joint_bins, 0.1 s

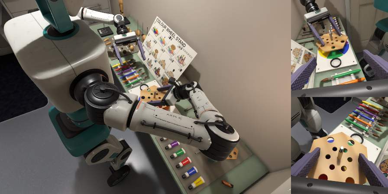R joints 79 57 -109 102 -51 51 -90, 359 -131 78, -23 67 -71, 94 33 0, 105. L joints 60 57 -78 97 136 -64 91, 384 97 165, -25 -85 -47, -96 29 0, 128. Torso joints 373. Base. Camera -13 -482 787, 38 44 -82, 77 -63 2

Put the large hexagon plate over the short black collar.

128 126 125 126 130 126 125 189 128 128 128 128 128 128 128 255 128 128 128 128
